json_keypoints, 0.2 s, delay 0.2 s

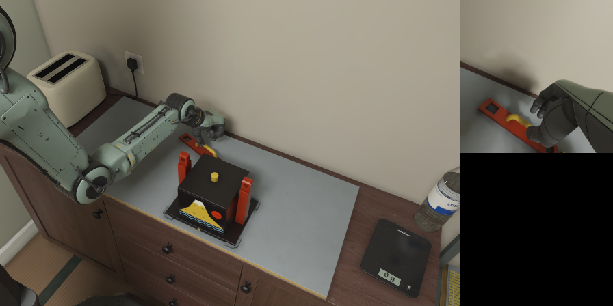R 648 -94 897, 3 -1 -100, 95 -31 4, 28, tips 19 33 149, 31 79 150, 8 80 149, -14 49 80. Base. Camera -177 -501 1798, 64 25 -72, 42 -90 7
{"arm": {"points": [644.1, -92.5, 1016.5, 625.5, -86.6, 895.8, 670.6, -101.5, 897.5], "thumb": [19.3, 33.0, 149.1], "index": [31.0, 79.5, 149.8], "middle": [7.7, 80.0, 149.4], "ring": [-13.5, 48.6, 79.6]}, "base": [0.0, 0.0, 0.000]}

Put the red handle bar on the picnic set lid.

{"arm": {"points": [643.3, -92.8, 1011.4, 624.7, -86.8, 890.7, 670.0, -101.9, 892.4], "thumb": [19.2, 33.1, 149.1], "index": [31.1, 80.0, 150.2], "ring": [-13.5, 48.0, 79.1]}}
